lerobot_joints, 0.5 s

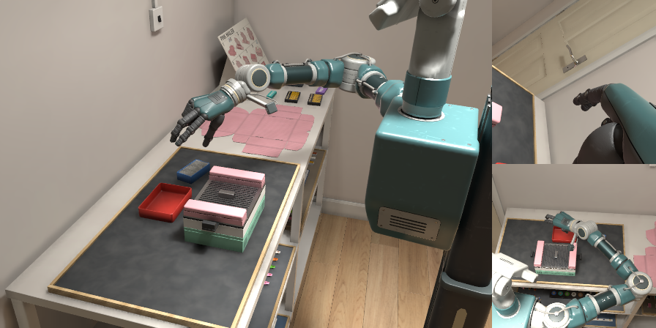R joints 86 58 -83 110 106 -30 -40, 557 -45 239, 43 33 -84, 15 89 43, 96, tips 15 -12 123, 23 106 124, 6 106 125, -10 40 66, -22 39 60. Torso joints 651. Base. Camera 20 855 743, 35 -81 -48, -91 -41 2
{"j1.pos": 86.2, "j2.pos": 58.0, "j3.pos": -82.8, "j4.pos": 110.3, "j5.pos": 106.2, "j6.pos": -30.5, "j7.pos": -39.9, "grip.pos": 100, "thumb_x.pos": 15.1, "thumb_y.pos": -12.3, "thumb_z.pos": 123.0, "index_x.pos": 23.2, "index_y.pos": 105.6, "index_z.pos": 124.3, "middle_x.pos": 6.1, "middle_y.pos": 106.3, "middle_z.pos": 125.3, "ring_x.pos": -10.0, "ring_y.pos": 40.0, "ring_z.pos": 66.0, "little_x.pos": -21.5, "little_y.pos": 38.9, "little_z.pos": 60.2, "t1.pos": 650.5, "forward.pos": 0.0, "left.pos": 0.0, "turn_left.pos": 0.0}

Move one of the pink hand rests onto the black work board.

{"j1.pos": 90.2, "j2.pos": 57.8, "j3.pos": -85.2, "j4.pos": 104.2, "j5.pos": 116.4, "j6.pos": -55.2, "j7.pos": -49.4, "grip.pos": 100, "thumb_x.pos": 14.9, "thumb_y.pos": -12.0, "thumb_z.pos": 123.1, "index_x.pos": 23.1, "index_y.pos": 105.7, "index_z.pos": 124.2, "middle_x.pos": 6.1, "middle_y.pos": 106.3, "middle_z.pos": 125.3, "ring_x.pos": -10.4, "ring_y.pos": 40.0, "ring_z.pos": 65.6, "little_x.pos": -21.0, "little_y.pos": 39.1, "little_z.pos": 60.6, "t1.pos": 648.4, "forward.pos": -0.2, "left.pos": -0.2, "turn_left.pos": 0.0}
